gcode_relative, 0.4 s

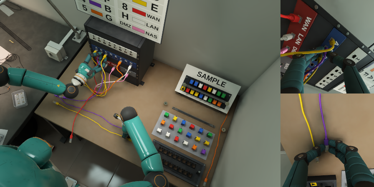R 454 -222 17, -1 0 -100, 100 -3 -1, 7, tips 0 -14 145, 12 10 147, -12 10 147. L 682 67 205, 100 -5 2, 1 54 84, 9, tips 0 3 144, 12 -15 144, -12 -32 147. Base. Camera 161 -394 1171, 40 17 -90, 46 -89 3

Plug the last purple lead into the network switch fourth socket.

T1 G91 G1 X0.0 Y0.0 Z0.0 A0.0 B0.0 C0.0 S0.0
T2 G91 G1 X-0.5 Y0.3 Z0.1 A0.0 B0.0 C0.0 S25.7
T2 M100 (thumb) 0.0 39.6 11.3
T2 M100 (index) 0.0 -14.4 17.2
T2 M100 (middle) 0.0 -2.8 -0.8
M100 (base) -0.7 -0.1 0.0
